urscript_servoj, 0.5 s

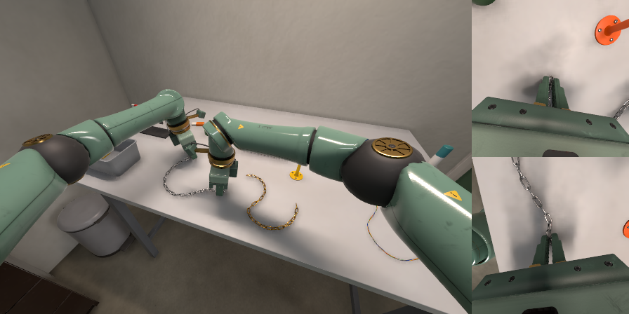R joints 105 -11 -101 58 -109 91 -56, 546 116 13, -1 8 -100, 99 11 0, 8. L joints 95 29 -79 53 114 -97 -1, 694 254 14, 10 -14 -98, -80 -61 1, 8. Torso joints 197. Camera 215 13 438, 75 12 -65, 16 -99 0
servoj([1.8277, -0.1901, -1.7658, 1.0063, -1.9009, 1.5847, -0.9735]) # right
rq_move(236) # right
servoj([1.6571, 0.5108, -1.3818, 0.9206, 1.9929, -1.6862, -0.0196]) # left
rq_move(236) # left
set_torso([0.197])

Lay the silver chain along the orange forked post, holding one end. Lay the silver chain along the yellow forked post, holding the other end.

servoj([1.9180, -0.1583, -1.7358, 1.0760, -1.8771, 1.6410, -0.9551]) # right
rq_move(255) # right
servoj([1.7301, 0.5320, -1.3766, 0.9661, 2.0547, -1.7749, 0.1098]) # left
rq_move(255) # left
